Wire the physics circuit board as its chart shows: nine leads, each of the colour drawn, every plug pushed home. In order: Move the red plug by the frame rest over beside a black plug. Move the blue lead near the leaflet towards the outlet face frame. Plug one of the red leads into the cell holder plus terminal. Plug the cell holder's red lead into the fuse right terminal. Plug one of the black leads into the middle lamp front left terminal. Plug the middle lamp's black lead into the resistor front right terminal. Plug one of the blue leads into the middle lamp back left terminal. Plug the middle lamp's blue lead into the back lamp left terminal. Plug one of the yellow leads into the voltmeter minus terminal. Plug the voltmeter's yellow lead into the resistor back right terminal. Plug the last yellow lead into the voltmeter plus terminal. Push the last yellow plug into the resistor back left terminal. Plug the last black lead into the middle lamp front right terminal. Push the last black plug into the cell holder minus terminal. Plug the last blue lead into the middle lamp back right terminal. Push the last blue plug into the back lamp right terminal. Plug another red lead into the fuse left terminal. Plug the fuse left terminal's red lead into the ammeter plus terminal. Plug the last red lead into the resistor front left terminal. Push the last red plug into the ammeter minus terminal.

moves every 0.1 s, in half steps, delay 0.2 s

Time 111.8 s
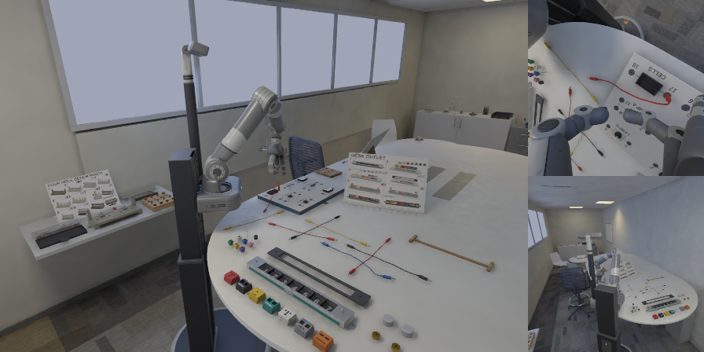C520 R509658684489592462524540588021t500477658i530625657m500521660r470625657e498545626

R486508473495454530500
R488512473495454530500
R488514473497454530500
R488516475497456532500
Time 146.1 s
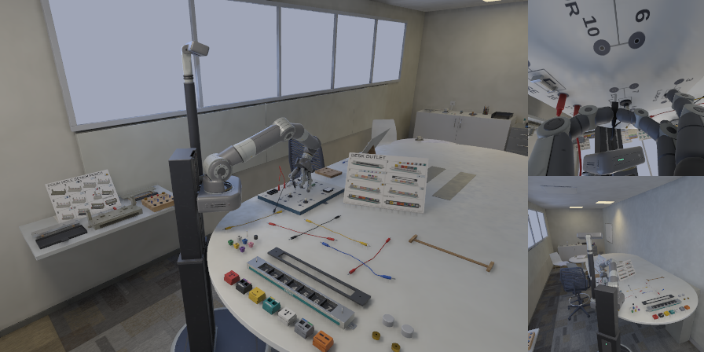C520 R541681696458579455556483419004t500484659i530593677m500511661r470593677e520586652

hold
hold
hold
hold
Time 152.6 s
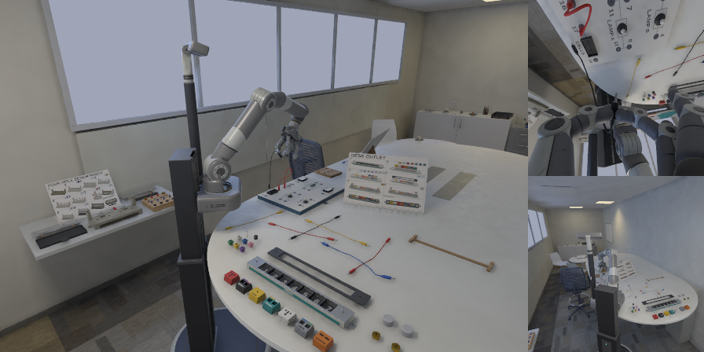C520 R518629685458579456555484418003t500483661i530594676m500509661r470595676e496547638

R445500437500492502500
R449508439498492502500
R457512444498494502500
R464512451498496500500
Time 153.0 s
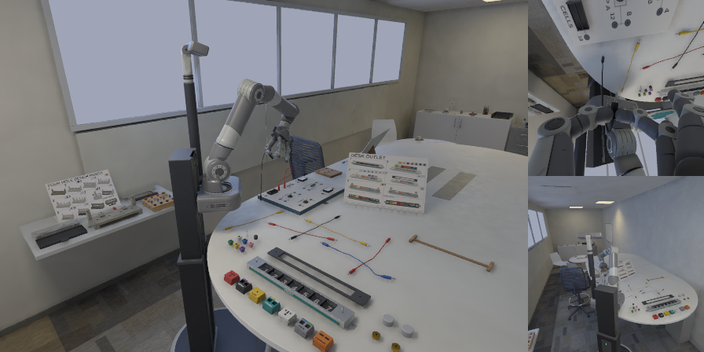C520 R507627673460579454559484421003t500483661i530594676m500509660r470595676e482536629

R471510459500496500500
R477508470
R484506478m500478485r500499500
R491504487t500516488i500499500m500480487
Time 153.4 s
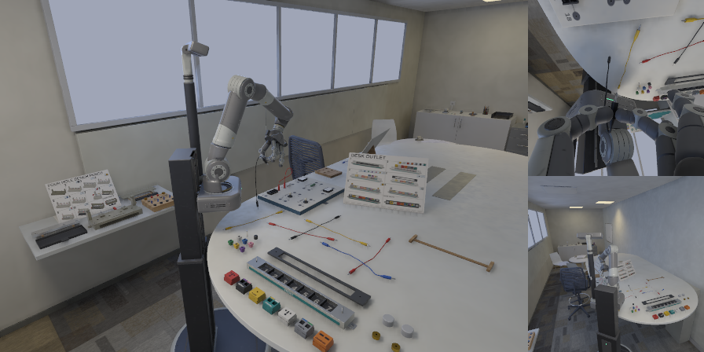C520 R497630661462579452563484424003t500483661i530594676m500509660r470595676e472531624

R497500494t500513491i500497501m500485491r500497501
Rt500511493i500498501m500488494r500498501
Rt500511492r500500501
Ri500501500r500501500
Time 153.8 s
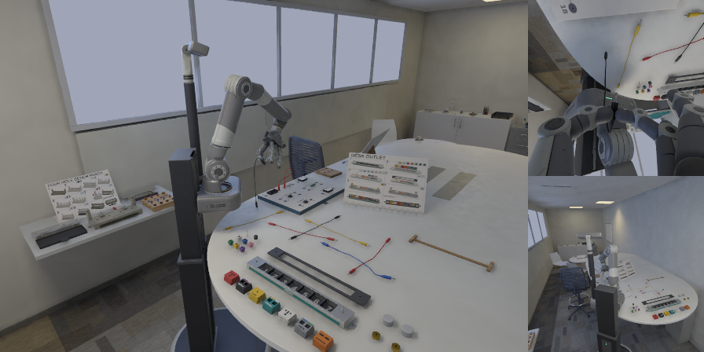C520 R495630658462579452563484424003t500483661i530593677m500509661r470593677e469530623

hold
hold
hold
Rt500510494i500501499m500486491r500501499
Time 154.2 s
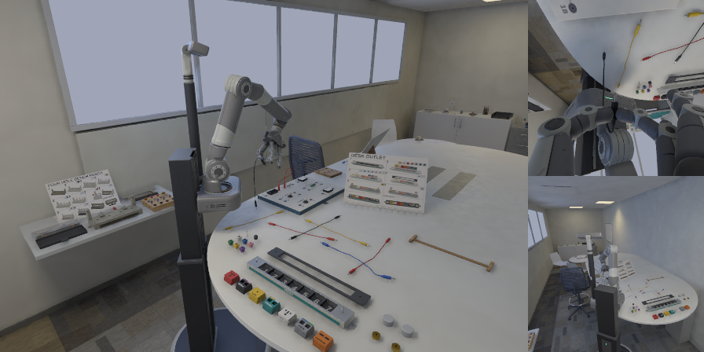C520 R496630659462579452563484424003t500483660i530593677m500510662r470593677e469530623

hold
hold
hold
hold
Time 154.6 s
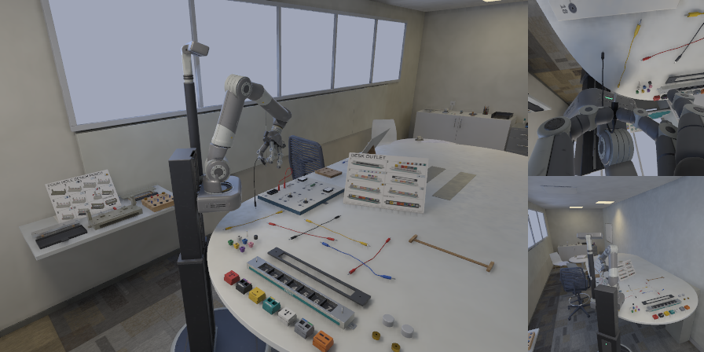C520 R496630659462579452563484424003t500484659i530594676m500510662r470594676e469530623

hold
hold
hold
hold
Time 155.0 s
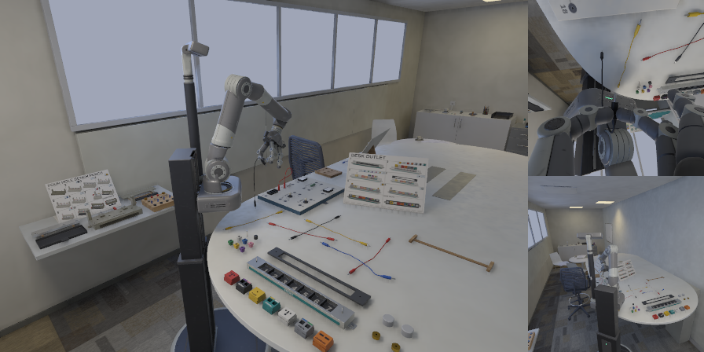C520 R496630659462579452563484424003t500484659i530594676m500510662r470594676e469530623

hold
Rt500509495m500485490
hold
hold
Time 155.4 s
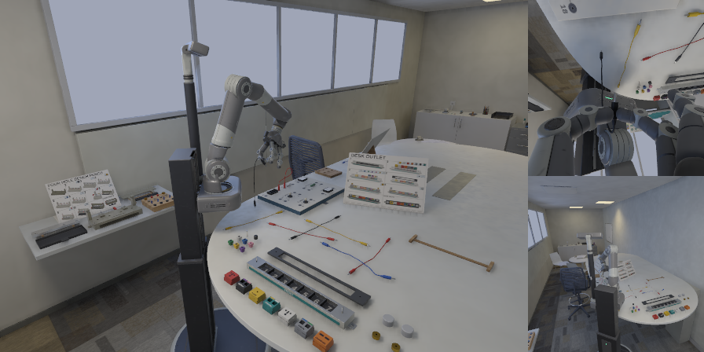C520 R496630659462579452563484424003t500484659i530594676m500510662r470594676e469530623

hold
hold
R502506500
R506512505
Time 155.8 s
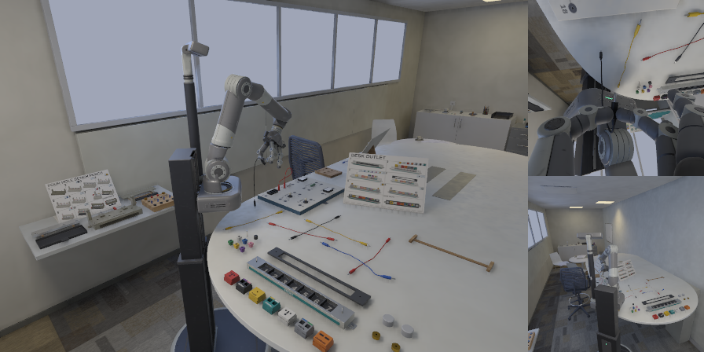C520 R496630659462579452563484424003t500484660i530594676m500510662r470594676e469530623

R511520509
R515526511
R521536516
R526546522e557526515
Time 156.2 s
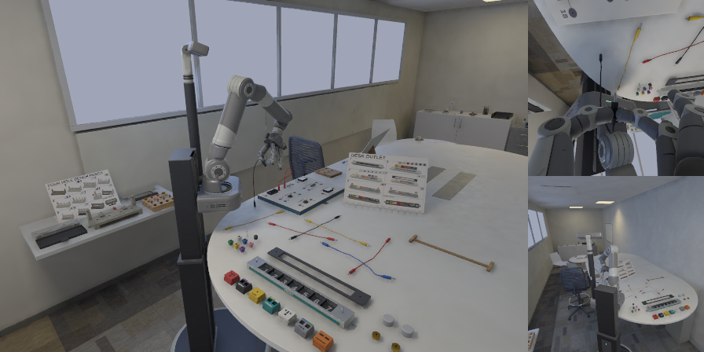C520 R497634660462579452563484424003t500483660i530594676m500510662r470594676e472531624

R534552529m500484489e567534518
R541556534t500512494m500482487
R549562538t500513493m500479485
R556568545t500515491m500478483
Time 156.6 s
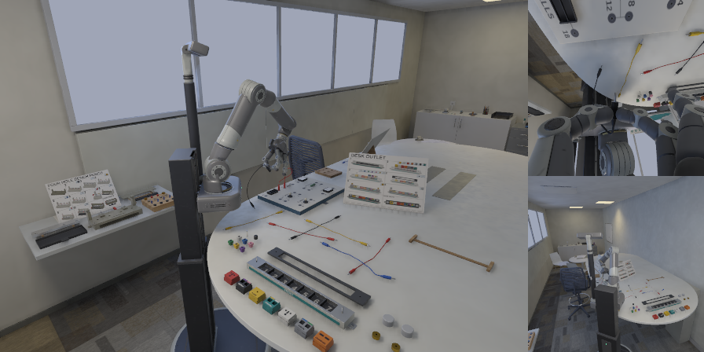C520 R504644666461578451563484424003t500483660i530594676m500510662r470594676e484537627

R562570552t500517489m500477483
R567570556t500519487m500476482
R567566556m500476483
R563562554
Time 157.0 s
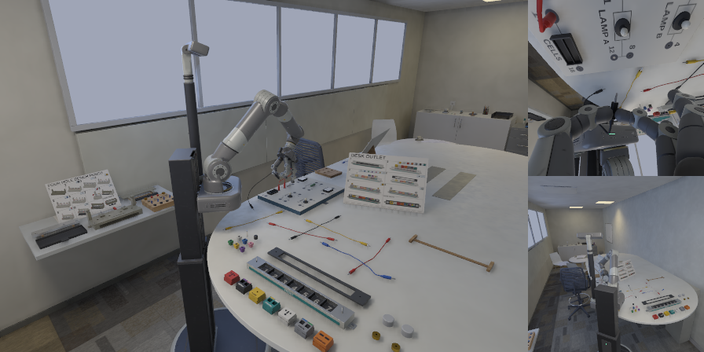C520 R515658675461578451563484424003t500483661i530594676m500509660r470594676e500550636

R558552549
R554542545e531566537
R547536538
R541530532
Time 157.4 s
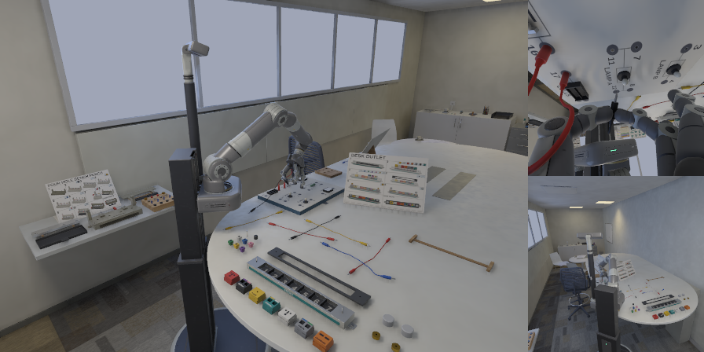C520 R531672688461578451563484424002t500483661i530594676m500508659r470594676e511567648

R534524527
R524520520
R515514513t500518487i500500501m500478486
R509508507t500515490i500498501m500483491r500498501
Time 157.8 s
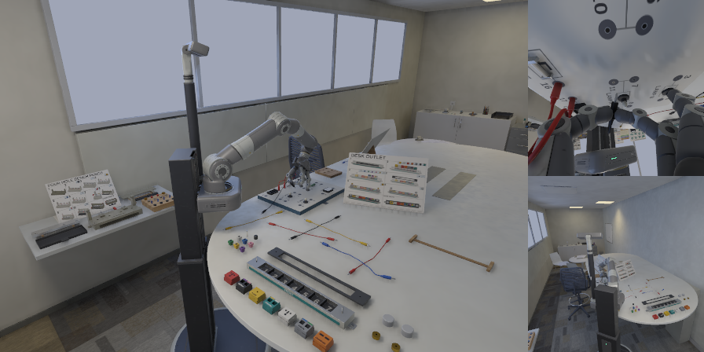C520 R539679695461579452563484424002t500483661i530594676m500508659r470594676e515579655

R506504503t500511492i500496502m500488494r500497501
Ri500498501r500498501
Rr500501500
Ri500502499
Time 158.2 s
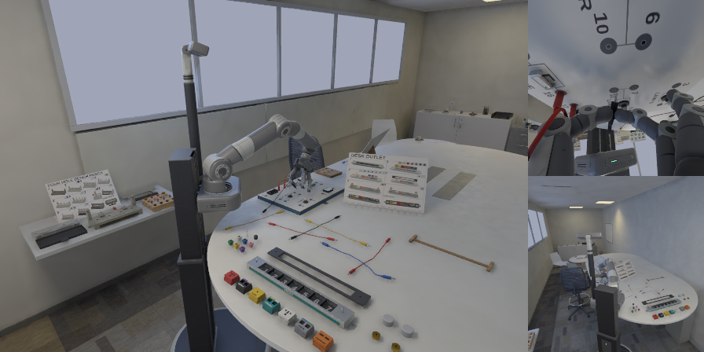C520 R541681696462579452563484424002t500483661i530592677m500508660r470592677e516583658

hold
hold
R500492500
R498484500
R496474498
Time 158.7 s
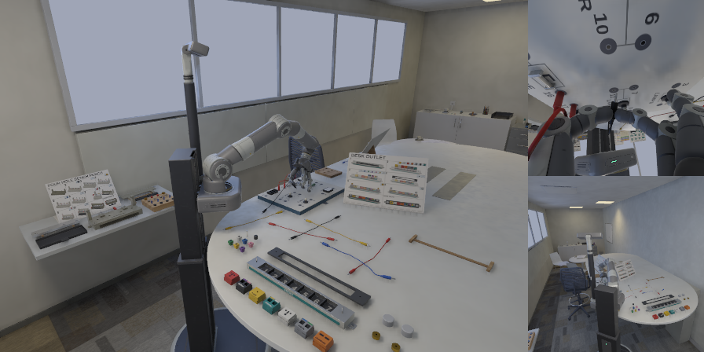C520 R541681696462579452563484424002t500483661i530593677m500508660r470594677e516583658

R497464494
R495450490
R491440487500500498500
R487428485500500496500e480446474
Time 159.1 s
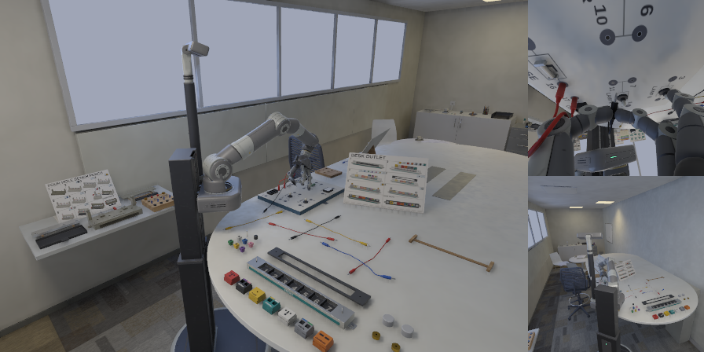C520 R541675696462579452563484424002t500483661i530594676m500508660r470594677e514579656

R485416483502500496500e475440468
R486408477503502494500t500512492i500501500m500487493e465430463
R483402470503502492500t500514491m500485491e456424458
R481400460505500490500t500515490m500482490e448420449
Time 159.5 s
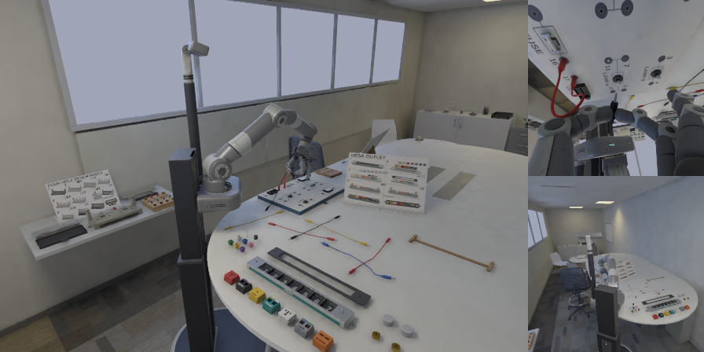C520 R539662693464580453563483424002t500483661i530594676m500508660r470594677e509567651

R480402450507500489500t500517489m500480488e439420440
R482412436507502487500t500518487m500478486
R482422426507504487500t500520486m500476484
R483434420507502485500
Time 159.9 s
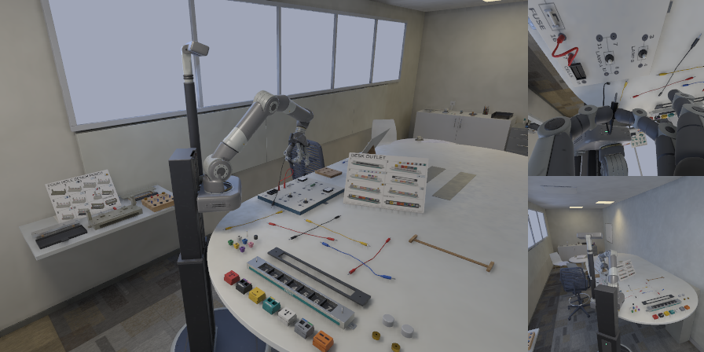C520 R535638684471586457560482423002t500483661i530595676m500508660r470594677e497549639

R484444412508502483500
R485454402510504483500
R489466395510502483500
R495484393510502483500
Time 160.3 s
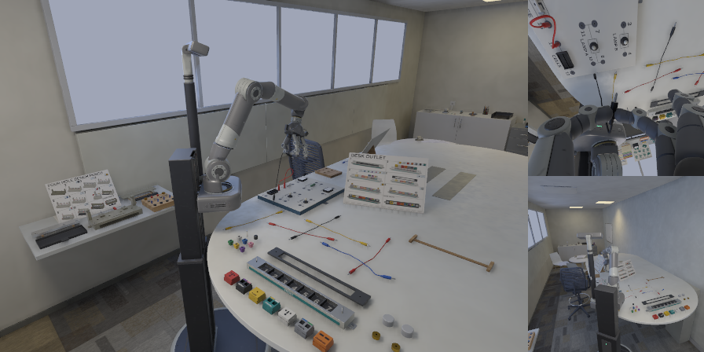C520 R531624669480591463557480420002t500483661i530595676m500508660r470594677e477533624

R499502400510504483500
R506516410510504483500
R515526421510502481500
R526534438510502481500
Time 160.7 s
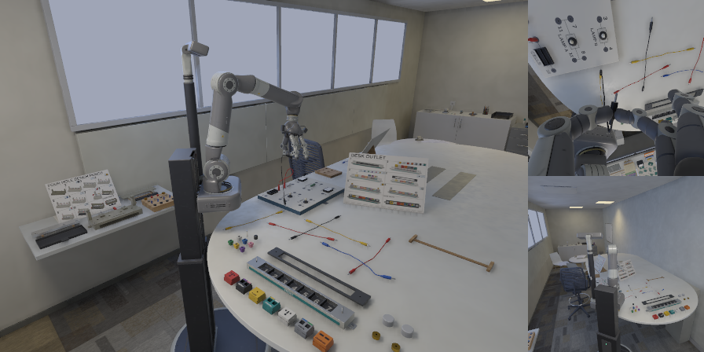C520 R530619643494596472552479417002t500483662i530595676m500508660r470594677e452525616

R534540453512504481500
R547546470512504481500
R556554483512502481500
R566562500512502481500
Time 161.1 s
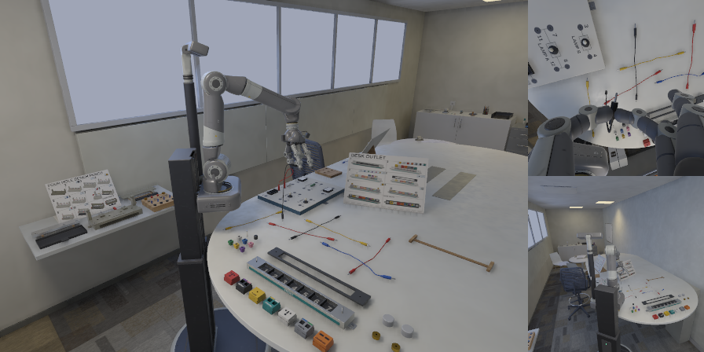C520 R535627629507598481547480414002t500482662i530595676m500508659r470594677e442525614

R577566515512502481500
R584568528512502483500
R589570534510502483500
R591572536509502485500
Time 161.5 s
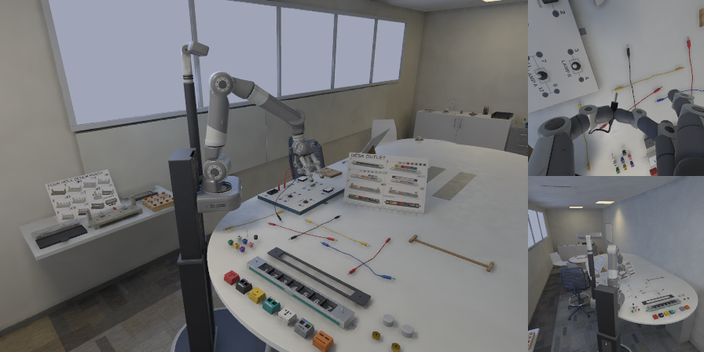C520 R550640628520597489542481411002t500482662i530595676m500508659r470594677e453525613

R591574538509502487500
R591576536507500489500
R585580534507500489500
R577582533
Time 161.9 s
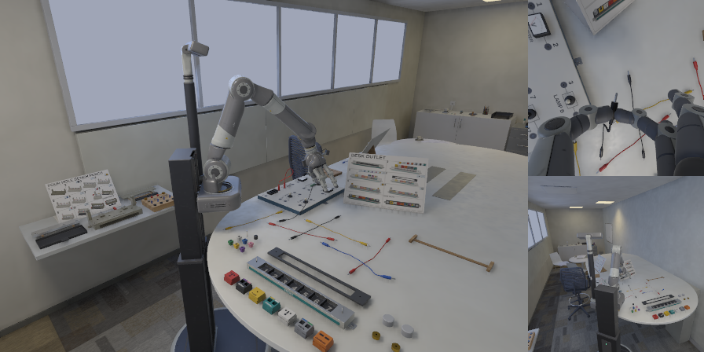C520 R570656635529596495539484409002t500482662i530595676m500508659r470594677e475531613

R568580528503500492500e585554518
R558578525503500494500e573554519
R548572520
R539564517
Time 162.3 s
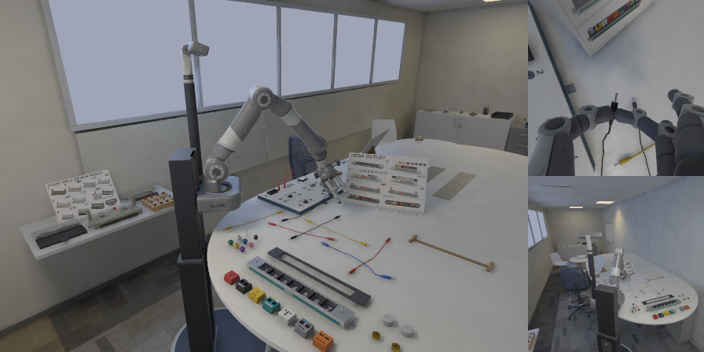C520 R588674642533594498538485409002t500482662i530595676m500508659r470594677e496543616

R531556513
R523548512t500520485m500477485
R515540507
R508528505t500519486i500499500m500479487
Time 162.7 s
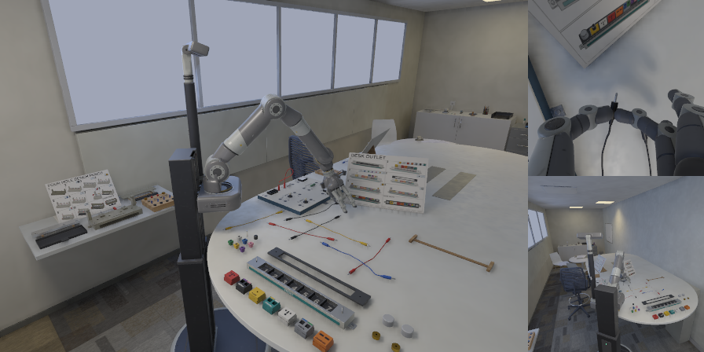C520 R597688645534594499537485408002t500482662i530595676m500508659r470594677e508553620

R504516502t500515490m500484491
R502508502t500505497i500500499m500494497
Rt500499500i500501500m500501500
Rt500498500m500502500
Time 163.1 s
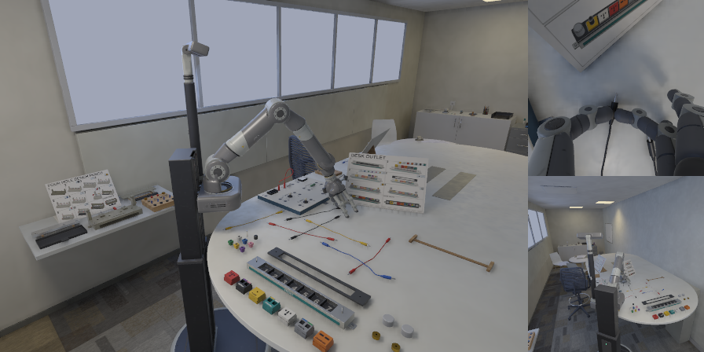C520 R599695646534594499538485409002t500482662i530594677m500508660r470594677e512558623

Rt500496500m500503500
Rt500495500m500505500
Rt500492498i500514492m500511500r500515492
Rt500496497i500522487r500520489
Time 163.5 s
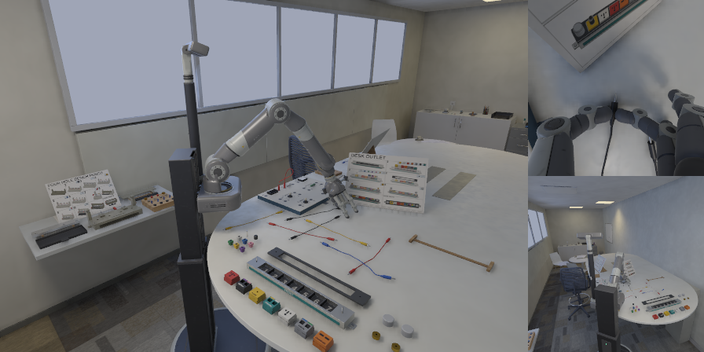C520 R599695646535594499537485408005t500481661i530595676m500509660r470594677e512558623

Rt500499497i500523486r500520488
Ri500517488r500516489
Ri500510492r500512490
Rr500509493
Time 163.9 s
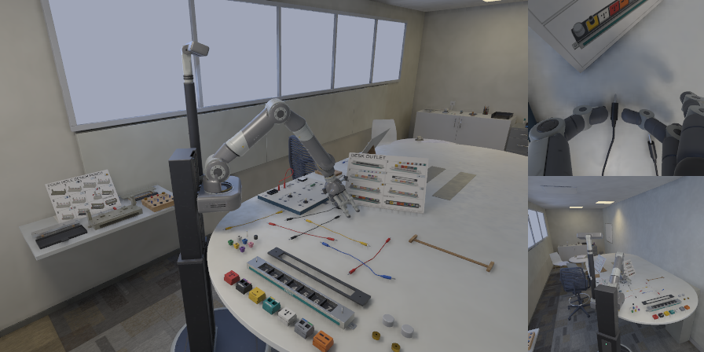C520 R599695646535594499537485409020t500476659i530614666m500519660r470611667e512558623

Ri500505496r500505495
hold
Ri500502498
Rr500504496
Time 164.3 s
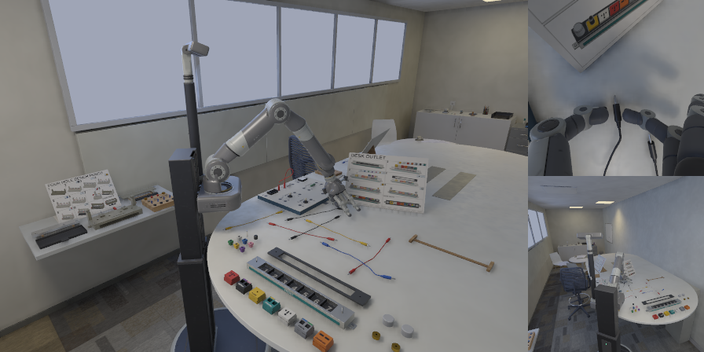C520 R599695646535594499537485409020t500477658i530623659m500520660r470624657e512558623

Rr500505496
hold
Rr500505496
Rr500502498
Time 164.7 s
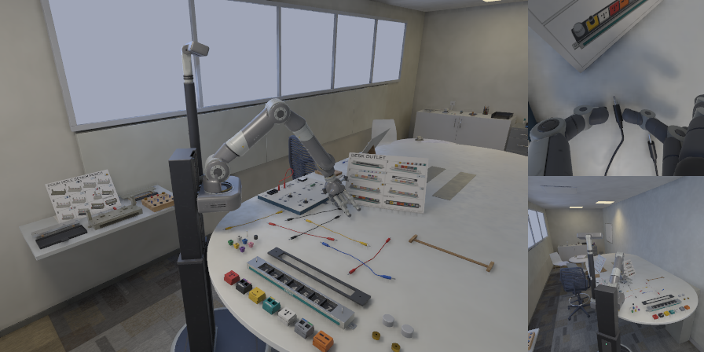C520 R599695646535594499537485409020t500477658i530624657m500520660r470621660e512558623

hold
hold
R498488500r500502498
R498474500
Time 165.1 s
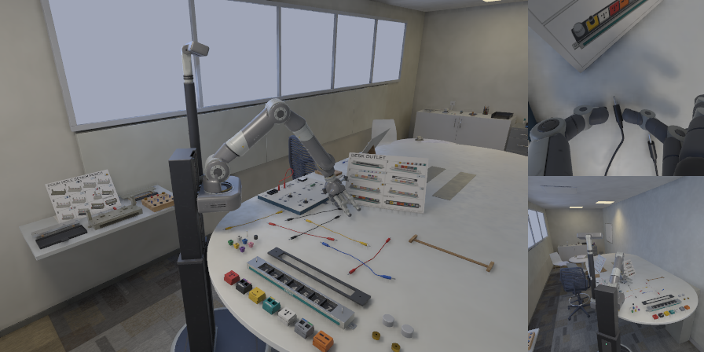C520 R599695646535594499537485409020t500477658i530625657m500520660r470624658e512558623

R500460498
R498456498
R487458493500500498500
R473468486500500496500
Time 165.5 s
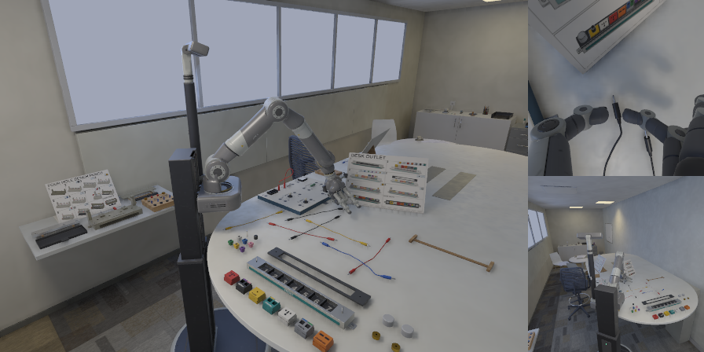C520 R599690646535594499537485408020t500477658i530625657m500520660r470623659e510555622

R477480488503498490500e473472490
R489490493505496484500e476480500
R492496495506496482500e474482524
R490498497504496480500e472484546
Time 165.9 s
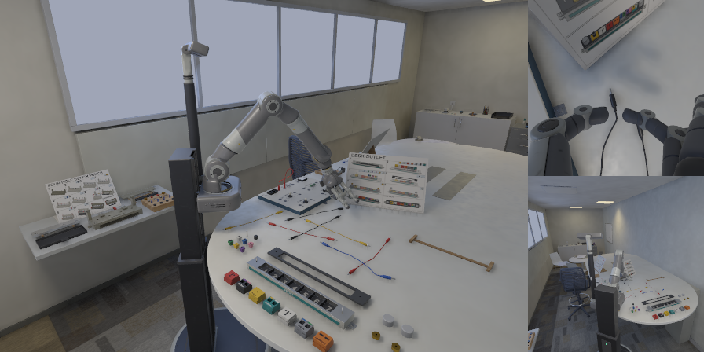C520 R595683644539592500537484409020t500477658i530625657m500520660r470623659e503549620

R490496497504496480500
R488500497506496482500
R492496497505496484500e471504582
R496494500503498484500e476508568
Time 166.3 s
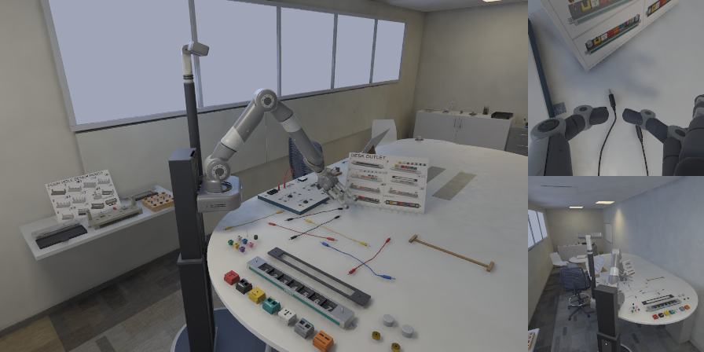C520 R593682643552586505538482409020t500477658i530625657m500520660r470623659e497545629

R496494496504498482500
R495496493504498482500
R494498497503498484500
R492500495504498482500
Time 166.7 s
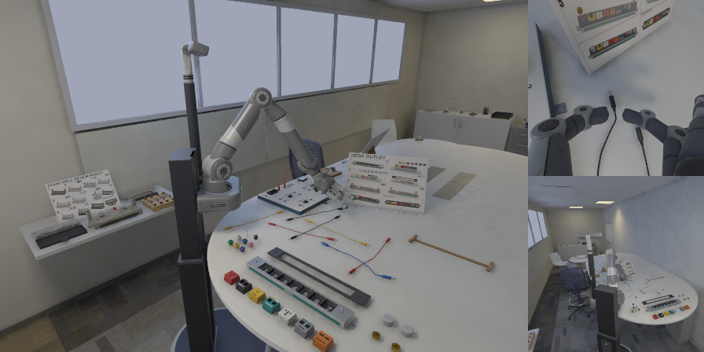C520 R592681643560579509538482409020t500477658i530625657m500520660r470623659e492547644

R485506491504496476500
R483512490504496476500
R489520493
R496520496
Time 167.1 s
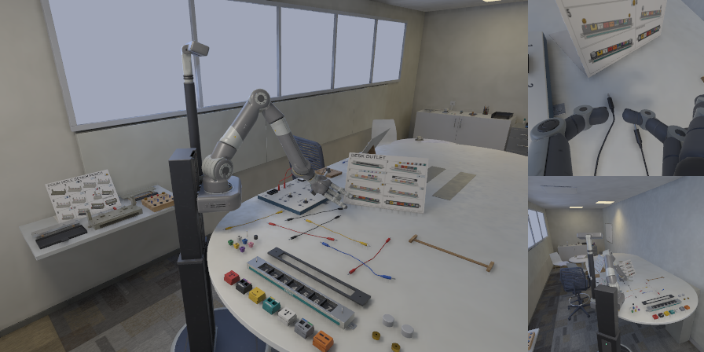C520 R590680642572568514538479410020t500477658i530625657m500520660r470623659e491550653

R500512498
hold
hold
hold
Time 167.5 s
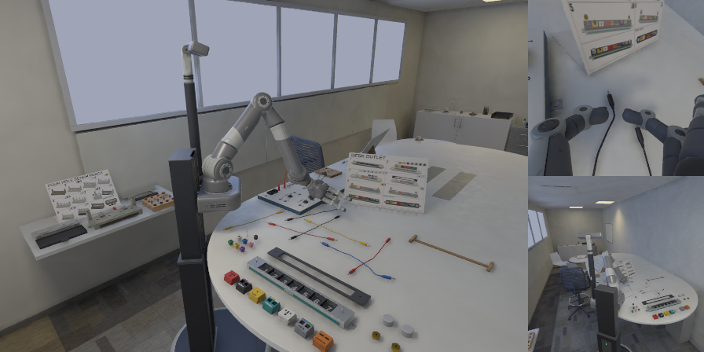C520 R589684641575564515537477410020t500477658i530625657m500520660r470623659e493554656

hold
R500482500
R500466500500498500500
R503468492502484504500
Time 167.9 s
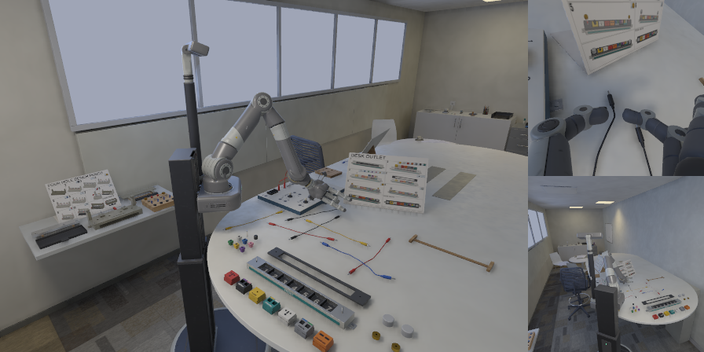C520 R589683641575564515537477410020t500477658i530625657m500520660r470623659e493554656

R509478485505470507500e523474420
R516490477509464507500e539490417
R514504479511462507500e551508426
R507520485510468505500
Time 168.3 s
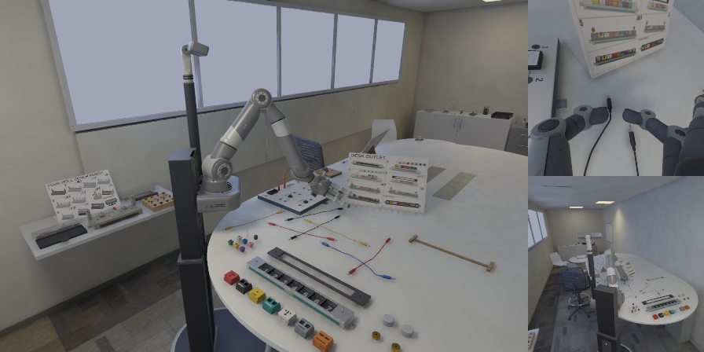C520 R590677639571565527550481416020t500477658i530625657m500520660r470623659e493548645

R505530488508478503500
R503530492
R500522498502496500500
R498512500
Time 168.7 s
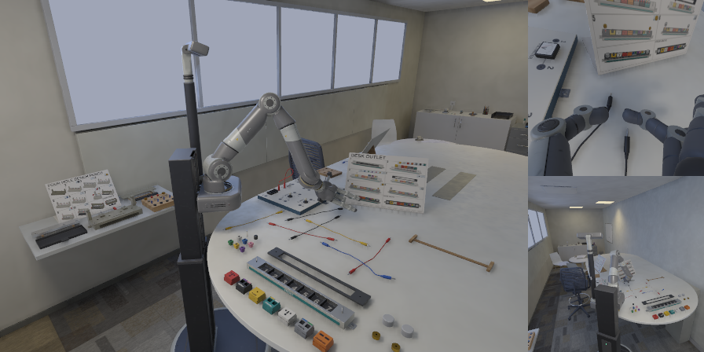C520 R592682637561565544567487427020t500477658i530625657m500520660r470623659e504552634

hold
hold
hold
hold
